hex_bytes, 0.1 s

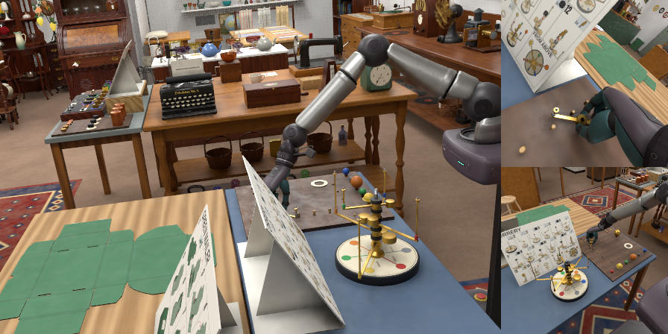R 24 705 1417, 8 99 -12, -82 0 -57, 8, tips 15 30 124, 16 61 126, 6 44 71, -10 40 63, -21 39 56. Base. Camera 736, -3 36 93, 100 9 0

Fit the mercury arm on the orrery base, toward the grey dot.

88E7F77198147F67BCFFF8008008007FE7F07FC8008008008017FF7EE7FD8027F1800800800
